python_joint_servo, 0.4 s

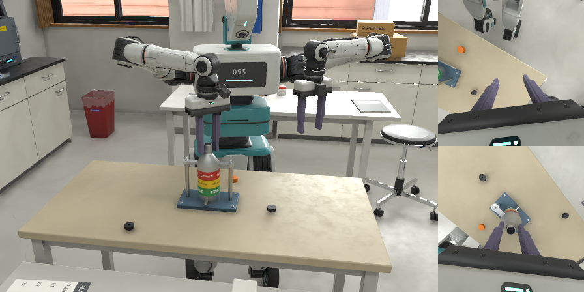R joints 116 30 -106 92 -67 87 35, 476 -135 191, 0 0 -100, 40 -92 0, 40. L joints 125 55 -105 124 114 -92 91, 349 220 203, 0 0 -100, -42 91 0, 69. Torso joints 315. Base. Camera 1684 -201 693, -92 8 -38, 8 100 0
right.servo_j([2.029, 0.524, -1.856, 1.605, -1.178, 1.520, 0.604])
right.gripper.move(0.040)
left.servo_j([2.179, 0.968, -1.824, 2.158, 1.990, -1.602, 1.583])
left.gripper.move(0.069)
torso.move(0.315)
base.move(0.000, 0.000, 0.000)

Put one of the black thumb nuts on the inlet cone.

right.servo_j([2.088, 0.521, -1.798, 1.508, -1.130, 1.644, 0.456])
left.servo_j([2.179, 0.967, -1.824, 2.157, 1.990, -1.601, 1.584])
